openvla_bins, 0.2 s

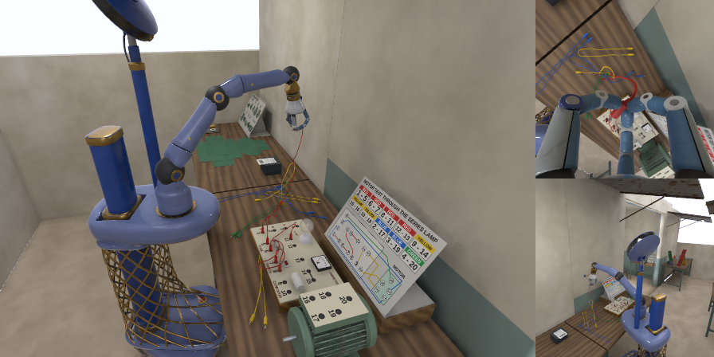R 141 -226 1405, 18 81 55, 65 32 -69, 7, tips 0 -14 133, 8 8 132, -6 8 131. Base. Camera 909, 1 -88 -48

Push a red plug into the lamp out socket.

128 96 110 134 123 103 0 128 128 128 128 128 128 128 128 128 128 128 128
